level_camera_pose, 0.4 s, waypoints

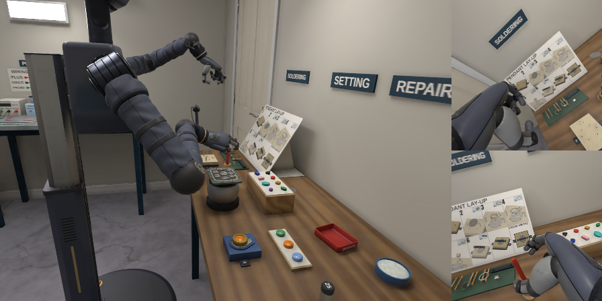R 11 325 1068, 27 63 73, 96 -11 -26, 60, tips 15 11 125, 24 87 126, 6 86 125, -10 40 66, -21 39 59. L -56 91 1307, 0 100 0, -99 0 -16, 19, tips 17 -23 106, 17 -70 107, 6 -43 74, -10 -40 66, -21 -39 60. Base. Camera 464, 1 31 95, 100 -3 0
R503581517527563573596489474060t500500500i500500500m500500500r500500500l500500500 L486523577500600500401500484019t500500500i500500500m500500500r500500500l500500500 B500500500

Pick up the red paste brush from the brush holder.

R504577519511585551599486502032t500513500i500485500m500486500 L486523577500600500401500484018t500500501i499500500m500500498l500500498
